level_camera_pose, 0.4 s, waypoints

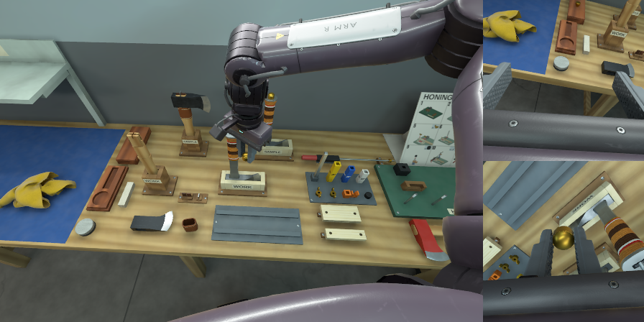R 14 458 378, 0 100 0, -77 0 64, 22. L -573 455 10, 4 42 91, 99 -10 1, 110. Base. Head -13 52. Camera 760, 0 79 62, 100 0 0
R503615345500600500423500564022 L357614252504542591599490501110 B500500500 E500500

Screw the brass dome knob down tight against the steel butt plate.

R494608362500600501413500549017 L356614253
